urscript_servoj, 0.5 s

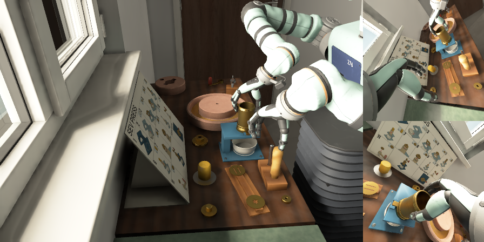R joints 118 28 -87 107 112 -115 161, 453 46 175, -1 0 -100, 95 -32 -1, 52, tips 13 6 105, 18 71 105, 3 70 105. L joints 40 87 -3 107 138 -93 5, 466 332 251, 0 0 -100, -58 81 0, 58, tips 13 -4 105, 18 -74 106, 4 -75 105. Torso joints 183. Base. Camera 667 903 661, 0 -86 -52, -100 3 -5
servoj([2.0672, 0.4809, -1.5178, 1.8730, 1.9492, -2.0111, 2.8168]) # right
rq_move(92) # right
set_thumb([0.013, 0.006, 0.105]) # right
set_index([0.018, 0.071, 0.105]) # right
set_middle([0.003, 0.070, 0.105]) # right
servoj([0.6920, 1.5255, -0.0589, 1.8715, 2.4133, -1.6211, 0.0925]) # left
rq_move(72) # left
set_thumb([0.013, -0.004, 0.105]) # left
set_index([0.018, -0.074, 0.106]) # left
set_middle([0.004, -0.075, 0.105]) # left
set_torso([0.183])
set_base([0.000, 0.000, 0.0000])

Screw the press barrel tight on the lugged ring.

servoj([1.7654, 0.6342, -1.2556, 2.0379, 1.5846, -1.8038, 2.0475]) # right
rq_move(74) # right
set_thumb([0.013, 0.003, 0.105]) # right
set_index([0.017, 0.074, 0.105]) # right
set_middle([0.003, 0.075, 0.105]) # right
rq_move(70) # left
